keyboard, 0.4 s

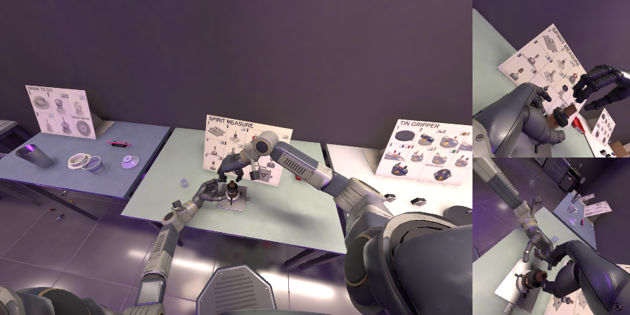R -20 558 353, 0 100 0, -99 0 11, 36, tips 15 22 124, 24 72 125, 6 72 125, -10 40 66, -22 39 60. L -60 630 347, 99 0 14, 14 0 -99, 46, tips 16 -5 125, 15 -88 126, 6 -43 74, -10 -40 66, -21 -39 60. Base. Head -9 50. Camera 729, 0 76 64, 100 0 0

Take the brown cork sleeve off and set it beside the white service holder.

R> d2 f31 w2 x13 thumb 0 4 0 index 0 -5 0 middle 0 -6 0 L> d32 f2 w6 x7 thumb 0 -2 0 index 0 3 0
